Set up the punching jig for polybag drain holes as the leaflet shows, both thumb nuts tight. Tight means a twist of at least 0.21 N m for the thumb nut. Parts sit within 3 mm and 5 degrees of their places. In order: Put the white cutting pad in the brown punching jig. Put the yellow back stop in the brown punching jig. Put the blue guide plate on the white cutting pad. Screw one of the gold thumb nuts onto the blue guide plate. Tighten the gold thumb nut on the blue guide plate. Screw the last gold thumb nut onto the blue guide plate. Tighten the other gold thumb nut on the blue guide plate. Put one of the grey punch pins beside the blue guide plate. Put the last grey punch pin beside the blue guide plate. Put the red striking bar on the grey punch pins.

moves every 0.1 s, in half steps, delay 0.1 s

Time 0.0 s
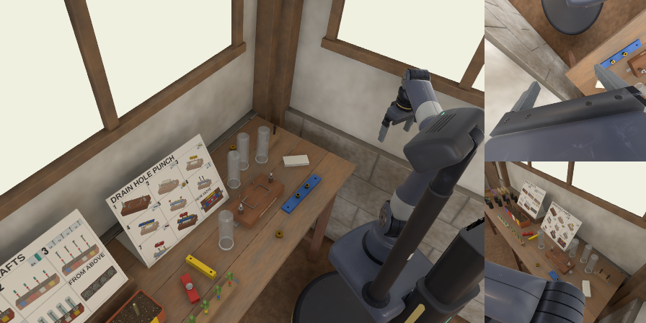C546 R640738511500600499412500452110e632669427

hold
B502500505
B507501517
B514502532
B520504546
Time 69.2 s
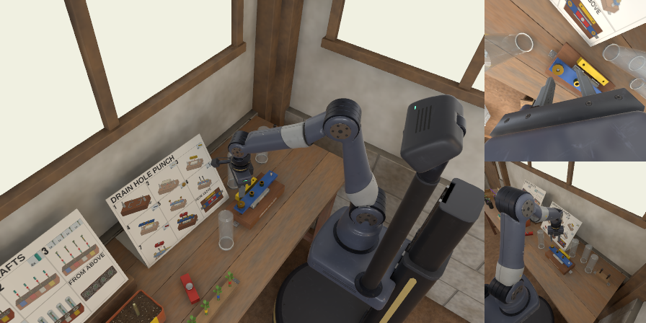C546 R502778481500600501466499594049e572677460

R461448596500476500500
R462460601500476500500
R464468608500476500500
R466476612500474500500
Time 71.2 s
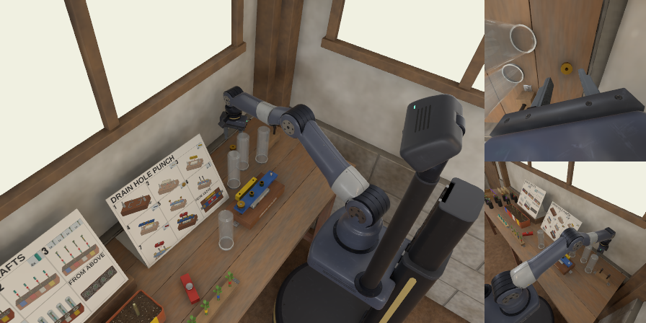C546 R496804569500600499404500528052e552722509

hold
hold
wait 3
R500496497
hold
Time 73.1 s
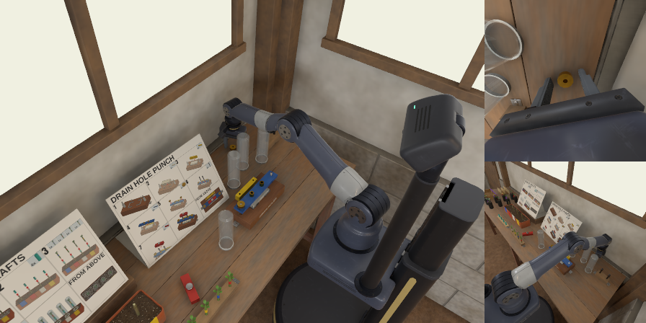C546 R495817570500600500404500528052e550729511

R503498500500500500460
R500498500500500500460
R501498498500500500460
R501498498
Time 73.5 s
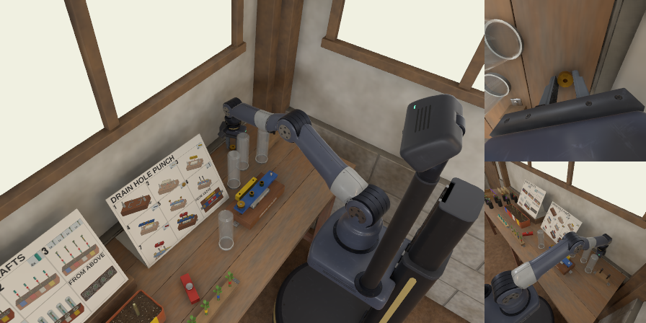C546 R495817570500600499404500528030e550729511

hold
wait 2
R503480500
R503458500
R501424498
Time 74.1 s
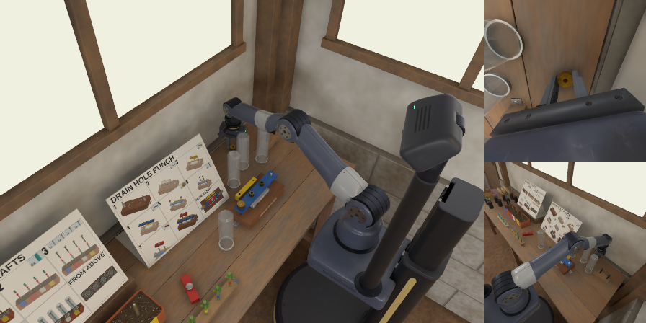C546 R495816570500600499404500528029e550728511

R501400498
R501386498
R503382497500496500500
R506384492500482500500
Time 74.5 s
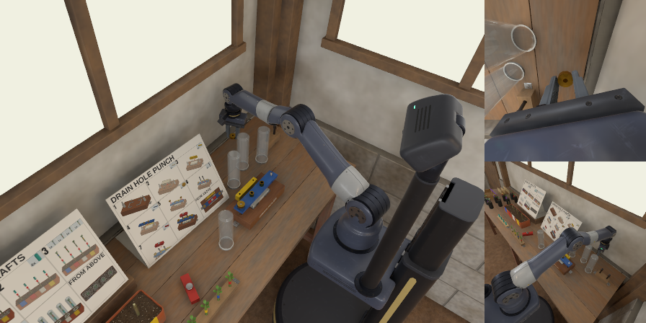C546 R495796570500600500404500528029e552721509

R512386486500466500500
R523392470501442498500
R534402450501422498500
R547424432500408500500
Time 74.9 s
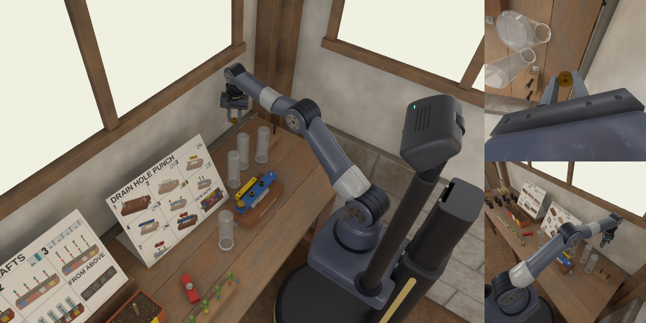C546 R497772567500600500400500502029e556711504

R554450423500402500500
R558472418500402500500
R561488415500400497500
R562504414500400497500
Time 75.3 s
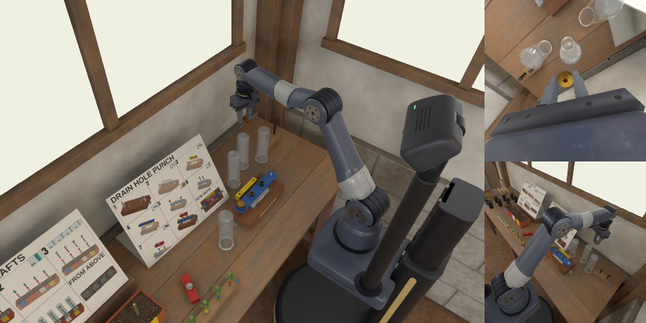C546 R508760551499600500424500435029e568690490

R561516412500398500500
R559528414500400500500
R559540417498400499500
R557556420498400499500
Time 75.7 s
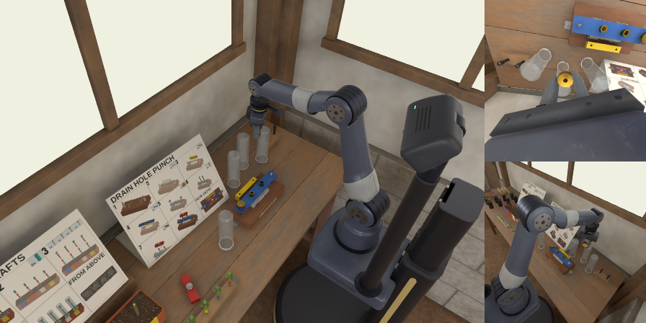C546 R521763532500600500489500401029e580678476

R549566429500404500500
R539570447500418500500
R528570463500432500500
R514554480500456500500
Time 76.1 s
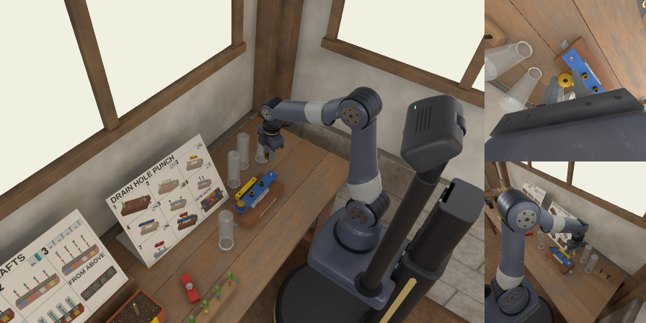C546 R532777516500600500557500418029e586674469

R506536492500476500500
R503516500500490500500
hold
hold
